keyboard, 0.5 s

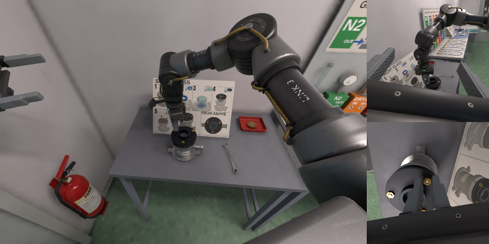R -37 487 492, 0 100 0, -25 0 97, 18. L -340 164 331, 94 -4 34, 33 34 -88, 110. Base. Camera 640, 0 68 73, 100 0 0

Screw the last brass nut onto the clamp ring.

R> d2 f12 s1 q38
